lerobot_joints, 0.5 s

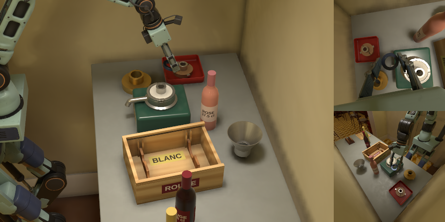R joints -9 25 1 95 0 39 0, 624 105 176, 35 6 -93, 17 -98 0, 57. Torso joints 333. Base. Camera 407 -1457 1373, 9 73 -67, 99 -12 1
{"j1.pos": -9.3, "j2.pos": 24.8, "j3.pos": 0.8, "j4.pos": 94.8, "j5.pos": -0.4, "j6.pos": 39.5, "j7.pos": 0.2, "grip.pos": 41, "t1.pos": 333.2, "forward.pos": 0.0, "left.pos": 0.0, "turn_left.pos": 0.0}

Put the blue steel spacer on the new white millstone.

{"j1.pos": -3.4, "j2.pos": 20.6, "j3.pos": -2.3, "j4.pos": 96.0, "j5.pos": 1.0, "j6.pos": 49.2, "j7.pos": -0.7, "grip.pos": 34, "t1.pos": 333.2, "forward.pos": 0.0, "left.pos": 0.0, "turn_left.pos": 0.0}
